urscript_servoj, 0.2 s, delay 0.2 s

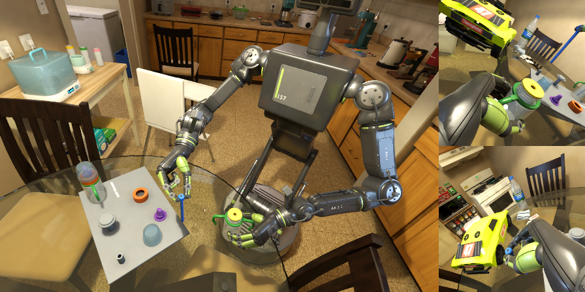R joints 39 22 -31 99 25 -53 87, 630 -63 255, 39 79 -47, 90 -44 1, 2, tips 15 35 124, 16 60 125, 7 44 63, -10 41 57, -22 41 51. L joints 17 34 -48 98 8 -16 103, 504 46 59, 24 -88 -42, -97 -26 -1, 53, tips 16 -13 124, 21 -81 125, 4 -81 125, -12 -78 122, -28 -76 109. Torso joints 424. Base. Camera 855 182 693, -65 -42 -64, -60 80 8
servoj([0.6829, 0.3838, -0.5440, 1.7247, 0.4367, -0.9304, 1.5221]) # right
rq_move(249) # right
set_thumb([0.015, 0.035, 0.124]) # right
set_index([0.016, 0.060, 0.125]) # right
set_middle([0.007, 0.044, 0.063]) # right
set_ring([-0.010, 0.041, 0.057]) # right
set_little([-0.022, 0.041, 0.051]) # right
servoj([0.3051, 0.5966, -0.8303, 1.7078, 0.1449, -0.2872, 1.8011]) # left
rq_move(114) # left
set_thumb([0.016, -0.013, 0.124]) # left
set_index([0.021, -0.081, 0.125]) # left
set_middle([0.004, -0.081, 0.125]) # left
set_ring([-0.012, -0.078, 0.122]) # left
set_little([-0.028, -0.076, 0.109]) # left
set_torso([0.424])
set_base([0.000, 0.000, 0.0000])

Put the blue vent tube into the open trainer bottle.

servoj([0.6202, 0.3630, -0.6071, 1.9793, 0.4088, -1.0690, 1.5828]) # right
rq_move(255) # right
set_thumb([0.016, 0.051, 0.118]) # right
set_index([0.018, 0.044, 0.120]) # right
set_middle([0.007, 0.045, 0.062]) # right
set_ring([-0.011, 0.041, 0.057]) # right
set_little([-0.021, 0.041, 0.051]) # right
servoj([0.3056, 0.5946, -0.8339, 1.7012, 0.1467, -0.2854, 1.8009]) # left
rq_move(154) # left
set_thumb([0.014, -0.039, 0.119]) # left
set_index([0.020, -0.066, 0.123]) # left
set_middle([0.005, -0.073, 0.123]) # left
set_ring([-0.012, -0.076, 0.121]) # left
set_little([-0.028, -0.077, 0.109]) # left
